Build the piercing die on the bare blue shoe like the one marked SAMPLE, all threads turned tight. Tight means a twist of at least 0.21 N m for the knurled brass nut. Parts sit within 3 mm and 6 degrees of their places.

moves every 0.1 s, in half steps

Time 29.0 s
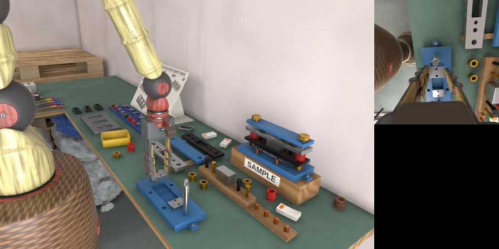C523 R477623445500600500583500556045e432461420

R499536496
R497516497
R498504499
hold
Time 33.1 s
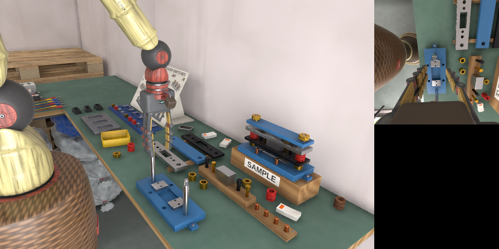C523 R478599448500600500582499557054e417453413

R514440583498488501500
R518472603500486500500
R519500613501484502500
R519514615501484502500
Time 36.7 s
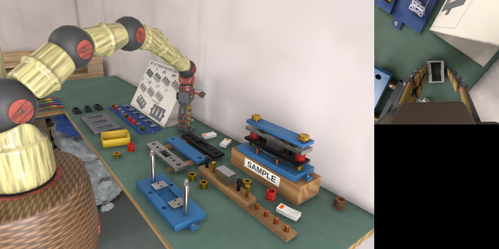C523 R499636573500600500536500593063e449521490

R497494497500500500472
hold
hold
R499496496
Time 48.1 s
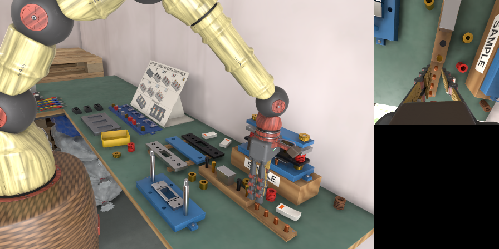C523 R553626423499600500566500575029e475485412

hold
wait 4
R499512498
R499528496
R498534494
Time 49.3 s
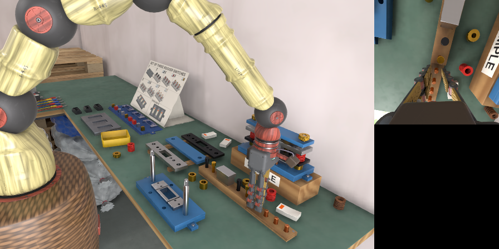C523 R553633423500600500566500575029e478489412

R498496499500500500471
hold
hold
hold
hold
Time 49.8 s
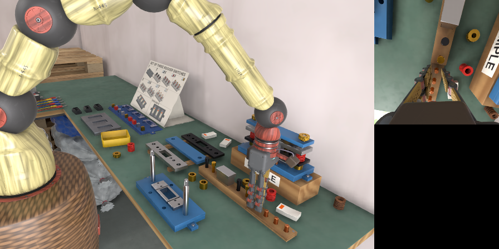C523 R553633423500600500566500575025e478489412

hold
hold
hold
hold
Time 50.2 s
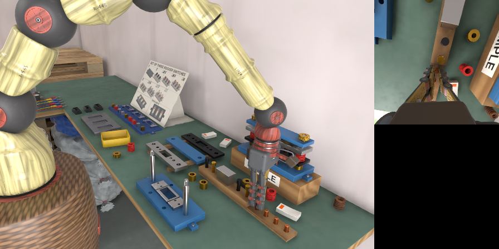C523 R553633423500600500566500575010e478489412

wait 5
R498496501
hold
hold
hold
R498476499
R496454499
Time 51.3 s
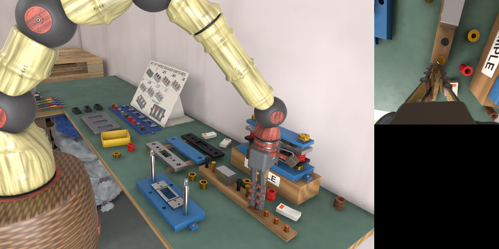C523 R553632423500600500566501575010e478489412

R490422501
R478406502
R460396507500504500500
R436408510501506502500
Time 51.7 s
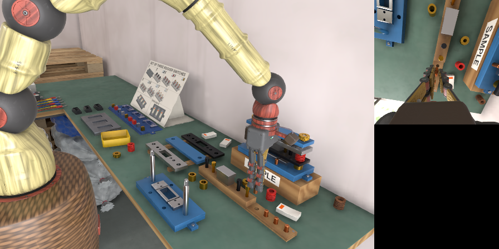C523 R549615423501600500567500575010e468477411

R413432515501508502500
R399456517501508502500
R389480520501510502500
R387496520501510502500
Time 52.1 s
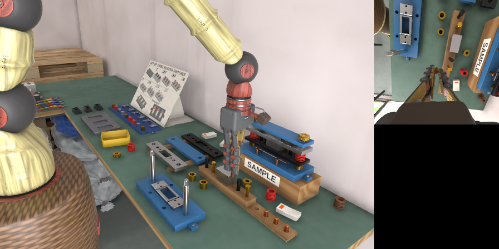C523 R530605427501600500571499570010e452466411

R385512521501510502500
R387518520501510502500
R389522518501510502500
R390524517501510502500
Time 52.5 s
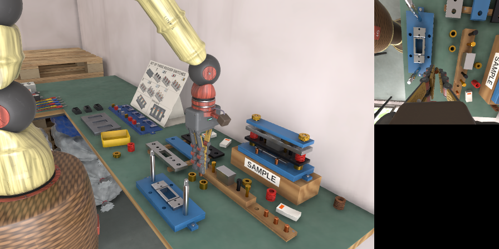C523 R507609431501600500576500565010e439461412

R389528518501510502500
R390530517501510502500
R392534517501510502500
R397538518501510502500
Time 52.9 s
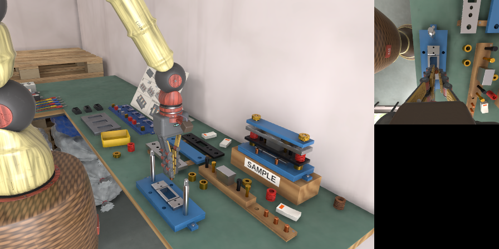C523 R485615435501600499580500560010e430459414

R413542515502508501500
R432544511502506501500
R460540505
R482532501
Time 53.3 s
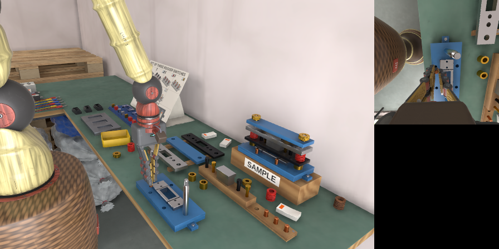C523 R471624438500600499583500556010e429461417

R495518497
hold
hold
hold
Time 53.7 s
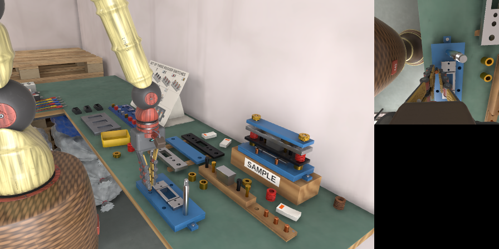C523 R470627437500600500583500556010e431462418

hold
hold
hold
hold
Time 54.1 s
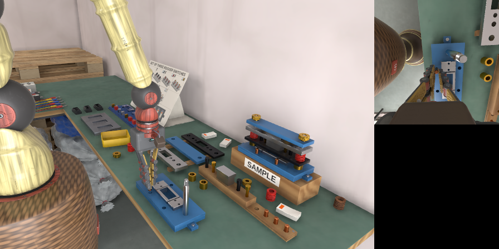C523 R471627437500600500583500556010e431462418

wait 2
R501498496
R503500495
R503502495
R499504498
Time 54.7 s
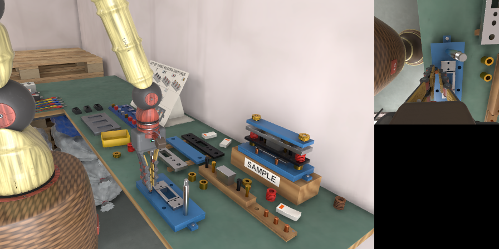C523 R471627437500600500583500556010e432463418

R498508499
R496510501
R496510499
R497510497
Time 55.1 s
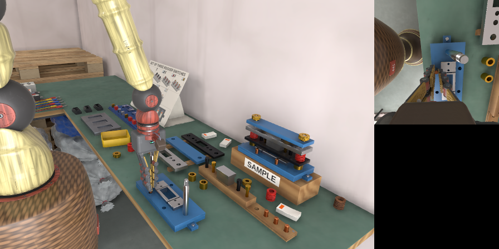C523 R471629438500600500583500556009e433463419

R497514497
R497516497
R497516497
hold
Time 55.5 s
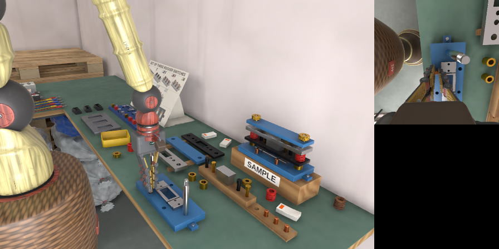C523 R471630438500600500583500556010e434464419

hold
R497510497
hold
R497504497
R497496497
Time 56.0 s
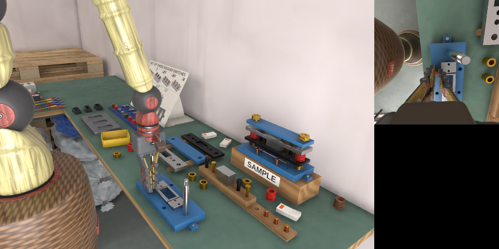C523 R471630438500600500583500556009e434464419

R497490497
R497488497
R496488495
hold
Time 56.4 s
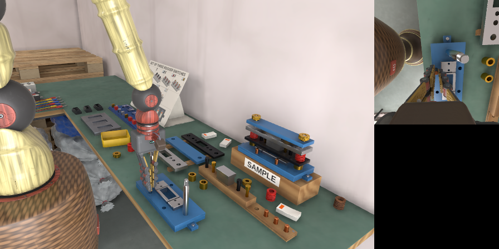C523 R471628437500600500583500556009e433463418

hold
hold
hold
hold
hold
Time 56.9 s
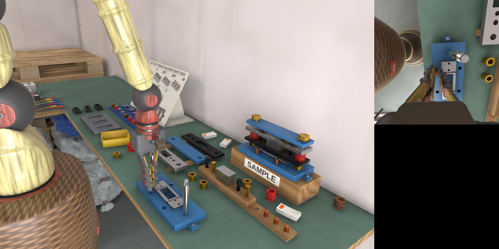C523 R471628437500600500583500556009e433463418

hold
hold
R499498496
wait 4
R498500499
R499502498
R499504496
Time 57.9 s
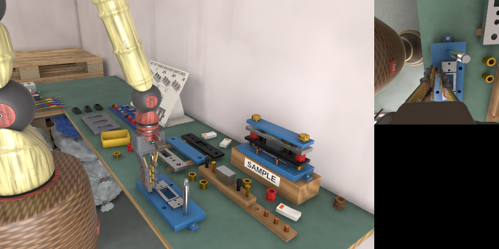C523 R471629437500600500583500556009e433463419

R499504496
R497504497
R499502498
R499500498
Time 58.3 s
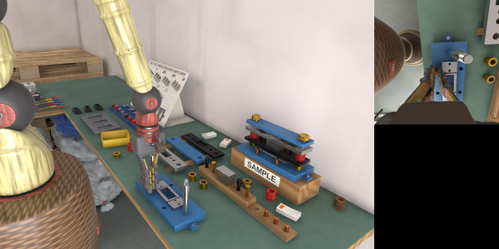C523 R471630437500600500583500556009e434464419

hold
hold
hold
R499502498
R499504498
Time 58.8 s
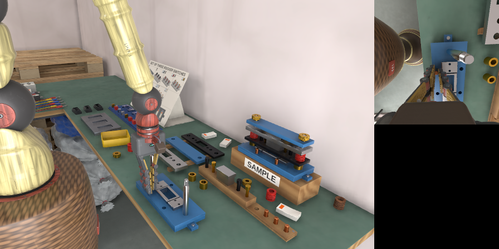C523 R471631437500600500583500556009e434464419

hold
hold
hold
R498498499500500500510
hold
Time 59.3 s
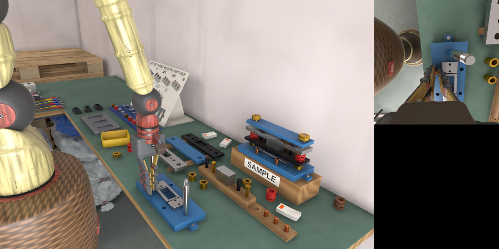C523 R471631437500600500583500556009e435465420

hold
hold
hold
hold
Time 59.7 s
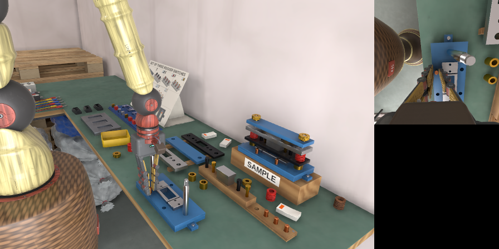C523 R471631437500600500583500556019e435465420

hold
hold
R501478496
R503454495500500500509
R513422494
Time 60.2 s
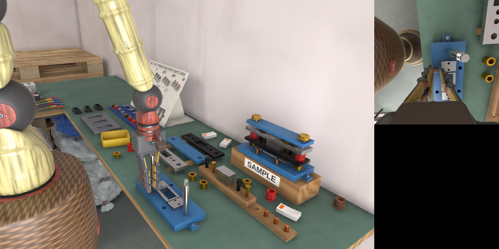C523 R472627437500600500583500556019e432463418

R524406489
R552404485
R575416478
R597440474
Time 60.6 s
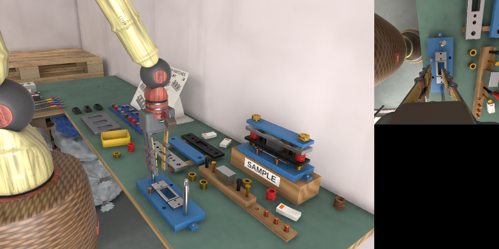C523 R480610435500600500583500556028e423456412

R608462471
R611484467
R611498467
R611508467
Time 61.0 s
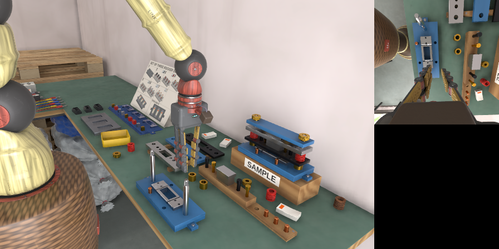C523 R503605429499600500583501556028e435458411

R611514467
R611516467
R612518469
R612522469
